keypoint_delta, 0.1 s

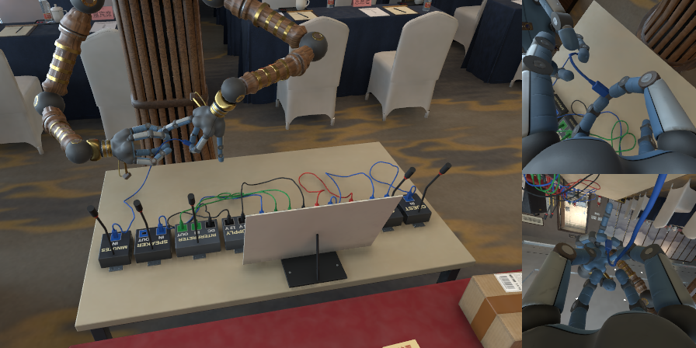R -340 753 1201, 94 7 32, -24 -53 82, 45, tips 0 -32 179, 32 0 179, 0 32 179, -32 0 179. L -254 786 1226, -59 81 6, -9 -14 99, 8, tips 0 14 162, 119 0 176, 0 -14 162, -128 0 172. Base. Camera 965, 0 60 80, 100 0 0

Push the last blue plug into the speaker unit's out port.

R512497492500500510487508522t500499500i502500500m500502500r498500500 L500500500501501491500499508t500485488i500500500m500524479r499500499 B500500500
